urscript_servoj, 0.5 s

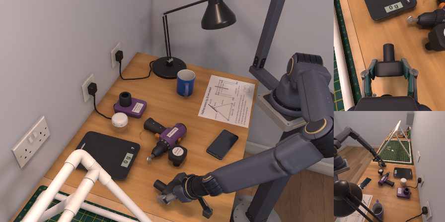R joints -54 77 -42 102 16 15 87, 546 16 37, 28 -55 -79, -89 -45 0, 59. Camera 819 481 922, -34 -63 -70, -90 44 4
servoj([-0.9393, 1.3520, -0.7332, 1.7818, 0.2769, 0.2549, 1.5109])
rq_move(99)

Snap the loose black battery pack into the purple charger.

servoj([-0.6412, 1.1380, -0.5562, 1.6934, 0.2807, 0.4987, 1.3355])
rq_move(124)
